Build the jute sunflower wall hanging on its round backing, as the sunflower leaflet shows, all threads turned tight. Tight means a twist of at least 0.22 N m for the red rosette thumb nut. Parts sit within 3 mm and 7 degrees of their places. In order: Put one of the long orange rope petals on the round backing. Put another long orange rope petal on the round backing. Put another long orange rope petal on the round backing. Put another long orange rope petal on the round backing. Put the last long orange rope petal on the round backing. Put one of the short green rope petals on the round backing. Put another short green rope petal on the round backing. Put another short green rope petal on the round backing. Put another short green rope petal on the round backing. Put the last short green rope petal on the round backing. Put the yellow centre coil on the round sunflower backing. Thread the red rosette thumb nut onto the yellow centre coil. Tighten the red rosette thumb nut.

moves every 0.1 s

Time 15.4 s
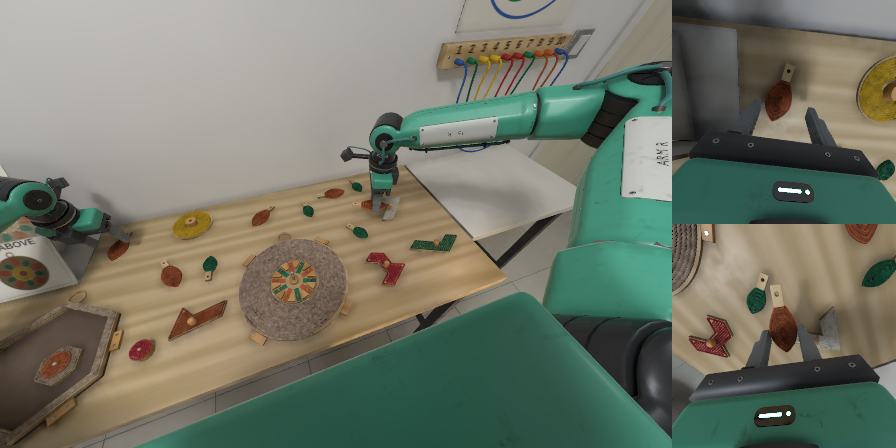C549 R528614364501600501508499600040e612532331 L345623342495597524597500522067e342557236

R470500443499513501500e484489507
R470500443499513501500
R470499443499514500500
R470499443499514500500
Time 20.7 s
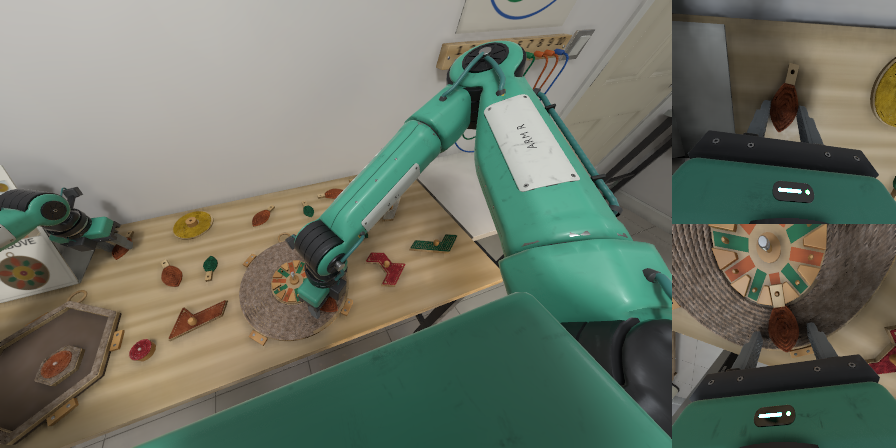C549 R494630301500600500556500583067e561530347 L345632343496597524598500519040e343560238

R501495499 L501494499
R502488500 L502486499
R502480504501499500500 L505476500500498501500
R502474511501497501500 L510469500500494501500
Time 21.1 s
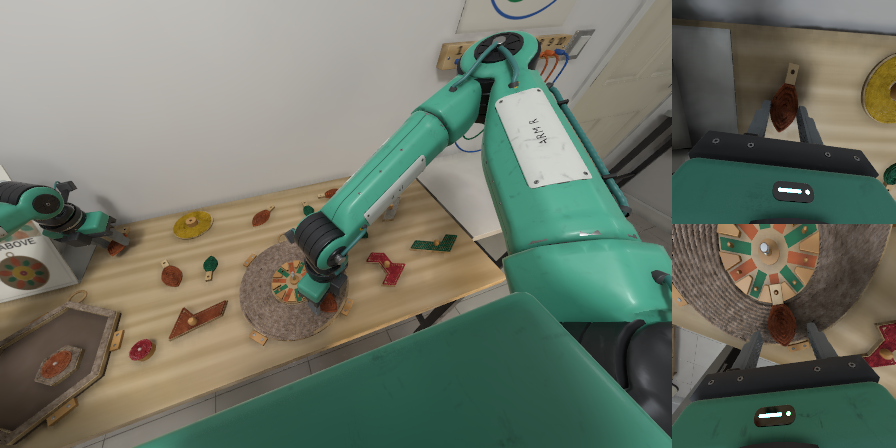C549 R494624302500600500555500583067e563527346 L346625343495597524598500521040e343558237

R502473522501494502500 L519468499500486500500
R503475535501491502500e534488492 L528471499500479500500
R503482546502489503500e534494492 L537480499500473500500
R503489554502487504500e535503494 L544488499500467500500
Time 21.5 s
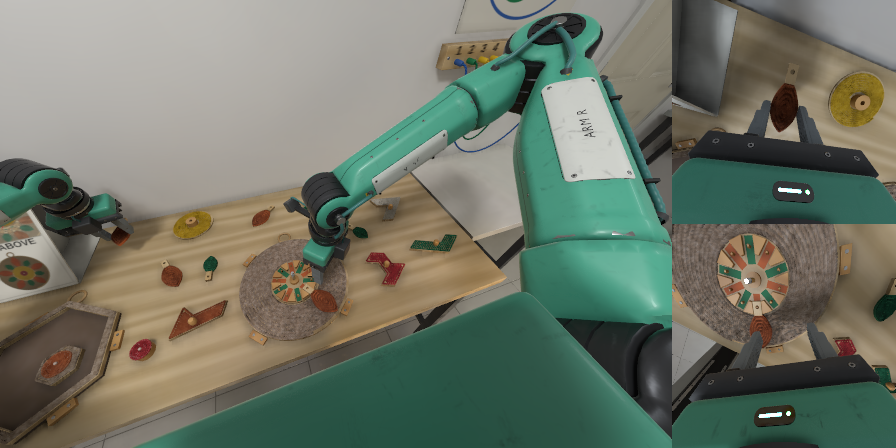C549 R495615318496600502543500590067e576522343 L358615342488597521586500551040e343554239

R503496559502486504500e533511496 L550495498499462500500
R503499564502484504500e528514497 L555497498499459500500e512495535
R504500565502484504500e523516498 L558498498500456500500e516496540
R504499566502484505500e518516499 L560498497500454500500e520498543
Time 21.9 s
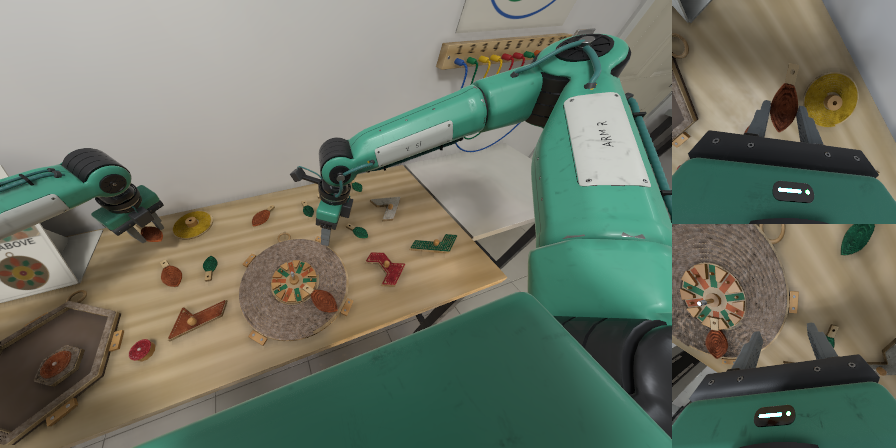C549 R496614345490599502522500598067e588527341 L381614341478597510541500591040e348552252

R504499565501484505500e512517501 L561499497500452500500e524502546
R503499565501484505500e506518503 L562500497500451500500e527504547
R503500566501484505500e499519505 L564500497500450500500e531505547
R503500566501484505500e495519506 L566499497500449499500e533507544
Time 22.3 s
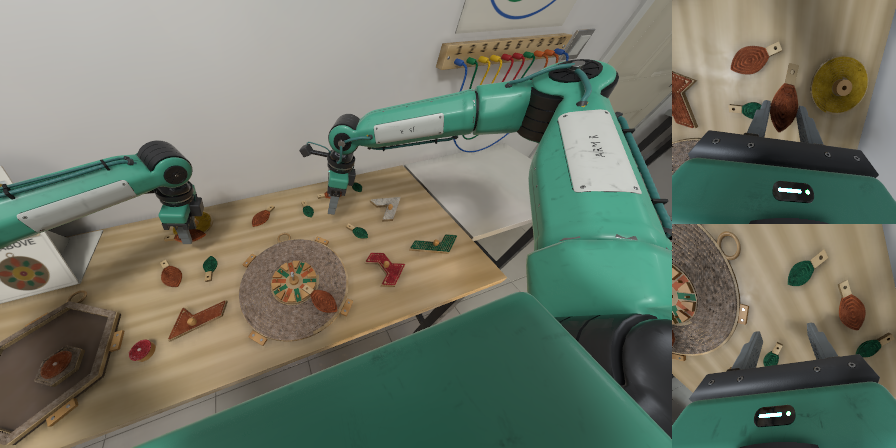C549 R497615372483599499499501600067e592534341 L407615340476597494472500596040e358553270

R502500562501484505500e488519508 L567499497500448499500e533509542
R502502555501486504500 L567499497500447500500e534509537
R502505546501489504500 L567499496499447500500e534510533
R501509536501491503500 L566499496500447500500e531511528
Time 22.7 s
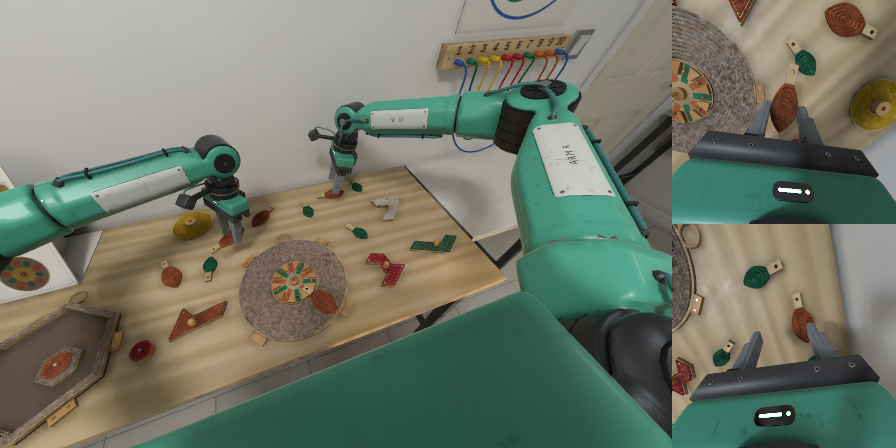C549 R499617394477597495480500598067e587542344 L435615338487597479414500551040e372558285

R500512525501493502500 L563500497500450499500e528510523
R499515516500495501500 L557503497500454499500
R499511510 L548504498500461500500
R500511504501499500500 L539510496500468500500
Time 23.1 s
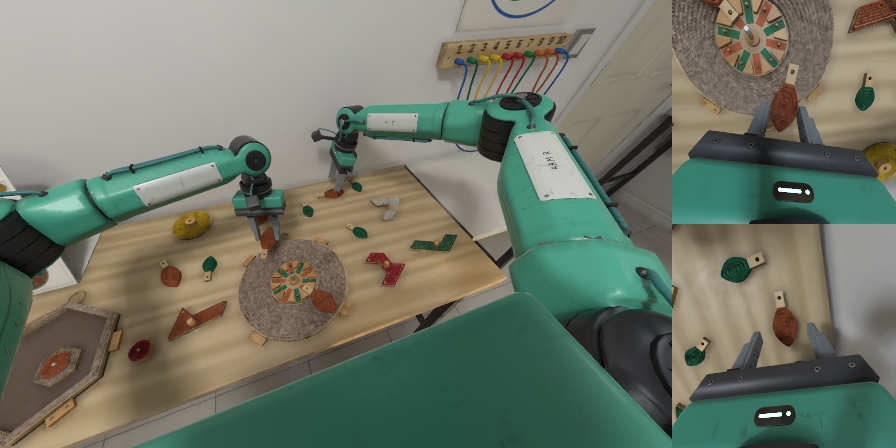C549 R499622401477597493474500597067e582546346 L457616337501597475400499491040e382560293

R499506501 L529513497501477499500
R499502499 L519516498501484499500
R499500498500500500500 L511514499500490500500
L506511499500494500500
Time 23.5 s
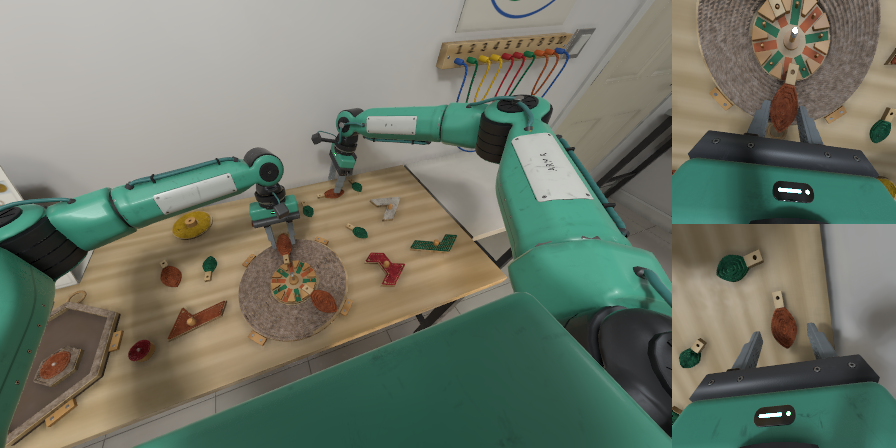C549 R499623402476597494474500597067e582548346 L465622337507597476405499470040e386565295

L503506499
L500503499
L499501499
hold
